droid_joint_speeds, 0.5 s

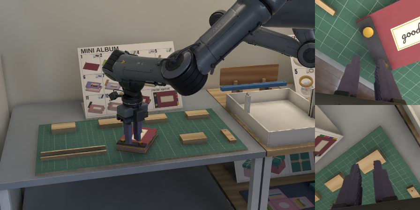R joints -30 -5 5 141 -2 -101 -95, 279 -262 191, 17 0 -98, -98 0 -17, 22. L joints 41 24 -56 75 -83 -44 -94, 472 163 68, 2 1 -100, -60 -80 -1, 26. Torso joints 662. Base. Camera 80 1380 702, 23 -90 -37, -97 -24 -1

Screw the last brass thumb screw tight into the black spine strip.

[0.01, 0.00, 0.00, 0.00, 0.00, 0.00, 0.00, 0.77, 0.01, 0.67, -0.57, 0.95, 0.22, 0.25, 1.92, 0.72, 0.000, 0.000, 0.000, 0.000]
